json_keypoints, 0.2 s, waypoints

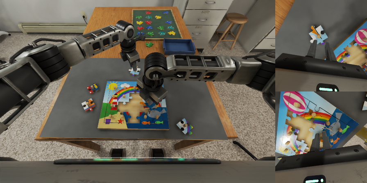R 341 -50 78, 1 0 -100, -75 -66 0, 10. L 560 23 69, 6 -13 -99, -89 -46 1, 26. Base. Head 0 57. Camera 110 0 514, 54 0 -84, 0 -100 0
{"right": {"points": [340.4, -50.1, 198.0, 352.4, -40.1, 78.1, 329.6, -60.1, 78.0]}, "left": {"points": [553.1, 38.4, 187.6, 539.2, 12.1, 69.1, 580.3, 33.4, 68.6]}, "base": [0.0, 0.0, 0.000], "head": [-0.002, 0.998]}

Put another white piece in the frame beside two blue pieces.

{"right": {"points": [335.7, -37.0, 195.2, 344.6, -30.7, 75.3, 328.0, -42.5, 75.2]}, "left": {"points": [565.4, 29.3, 183.1, 557.2, 1.3, 64.5, 595.1, 27.8, 64.6]}, "base": [-0.1, 0.0, 0.000]}
